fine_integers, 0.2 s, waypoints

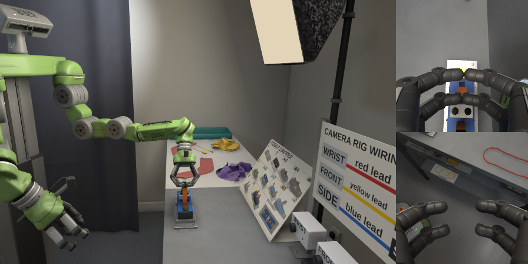R 545 -347 189, 37 44 -82, 77 -64 0, 34, tips 18 -25 130, 18 25 131, -18 25 131, -18 -25 130. L 687 76 137, 20 -52 -83, -93 -37 0, 0, tips 18 10 130, 18 -6 130, -18 -7 130, -18 8 130. Base. Camera 980 -818 604, -26 93 -25, 96 27 2
54524,-34713,18936,-25153,-11769,-7931,3401,1826,-2517,13049,1842,2484,13058,-1842,2514,13056,-1842,-2499,13046,68697,7619,13721,22561,-15310,6855,0,1843,975,13040,1842,-591,13002,-1842,-687,12983,-1842,780,12982,0,0,0

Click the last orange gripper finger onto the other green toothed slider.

54441,-34700,19006,-25160,-11776,-7943,3452,1825,-2512,13049,1842,2493,13050,-1842,2504,13064,-1842,-2492,13054,68625,7570,14095,22510,-15290,6934,2883,1843,2321,13095,1842,-2311,13026,-1842,-2424,13074,-1842,2402,13058,-1,-2,-3
